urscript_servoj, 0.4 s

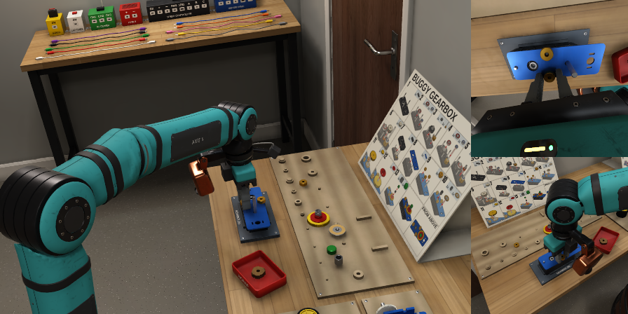R joints 10 1 106 0 72 -136, 652 -100 63, 0 0 -100, -80 -59 0, 26. Camera -428 -597 928, 77 36 -53, 37 -93 -10
servoj([0.1667, 0.0250, 1.8550, -0.0024, 1.2572, -2.3731])
rq_move(195)

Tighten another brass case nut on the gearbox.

servoj([0.1669, 0.0261, 1.8544, -0.0010, 1.2565, -2.4277])
rq_move(255)
